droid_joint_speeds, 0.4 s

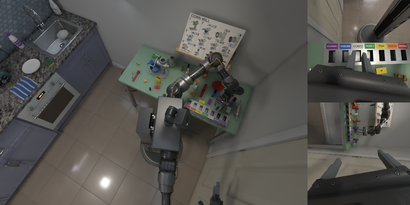R joints 2 69 21 116 -61 47 138, 403 -343 295, 19 95 -24, -14 27 95, 110. L joints 111 46 -127 105 -48 38 -151, 459 256 148, -27 -47 -84, -84 55 -3, 18. Torso joints 777. Base. Camera 33 -283 1489, -9 37 -92, 99 13 -5

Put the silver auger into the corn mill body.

[0.00, 0.00, 0.00, -0.01, 0.00, 0.00, -0.01, 0.00, 0.01, -0.48, -0.13, -0.56, -0.26, -0.18, 0.02, 0.55, 0.000, 0.000, 0.000, 0.000]
